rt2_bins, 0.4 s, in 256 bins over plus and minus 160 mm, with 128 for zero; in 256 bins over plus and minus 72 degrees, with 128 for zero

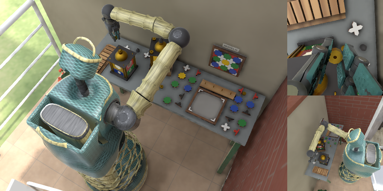R 582 191 230, 3 -1 -100, 88 -48 3, 20. Base. Camera -401 -694 1678, 40 29 -87, 49 -87 -6

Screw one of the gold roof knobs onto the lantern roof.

0 112 104 115 129 129 133 230 128 128 128
